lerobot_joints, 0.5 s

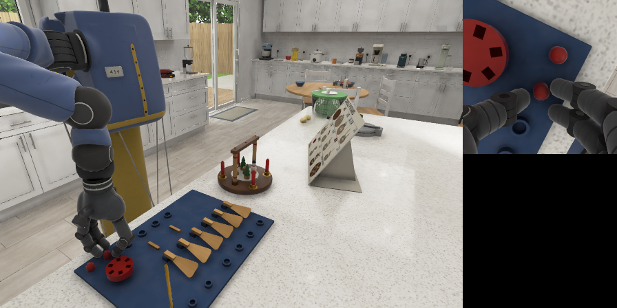R joints 109 50 -128 108 -69 5 -66, 702 -394 34, -4 -5 -100, -86 -50 6, 20, tips 0 -22 177, 15 20 178, -15 21 178. Torso joints 777. Base. Camera 1274 -556 530, -62 67 -42, 73 68 0
{"j1.pos": 109.3, "j2.pos": 50.3, "j3.pos": -127.6, "j4.pos": 107.8, "j5.pos": -68.8, "j6.pos": 4.7, "j7.pos": -65.8, "grip.pos": 13, "thumb_x.pos": 0.0, "thumb_y.pos": -22.2, "thumb_z.pos": 176.7, "index_x.pos": 15.2, "index_y.pos": 20.4, "index_z.pos": 177.7, "middle_x.pos": -15.2, "middle_y.pos": 20.6, "middle_z.pos": 177.8, "t1.pos": 776.5, "forward.pos": 0.0, "left.pos": 0.0, "turn_left.pos": 0.0}

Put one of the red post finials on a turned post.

{"j1.pos": 108.6, "j2.pos": 50.5, "j3.pos": -127.2, "j4.pos": 107.7, "j5.pos": -68.7, "j6.pos": 4.2, "j7.pos": -66.0, "grip.pos": 7, "thumb_x.pos": 0.0, "thumb_y.pos": -17.2, "thumb_z.pos": 176.8, "index_x.pos": 15.2, "index_y.pos": 16.9, "index_z.pos": 177.7, "middle_x.pos": -15.2, "middle_y.pos": 16.6, "middle_z.pos": 177.8, "t1.pos": 778.0, "forward.pos": 0.0, "left.pos": 0.0, "turn_left.pos": 0.0}
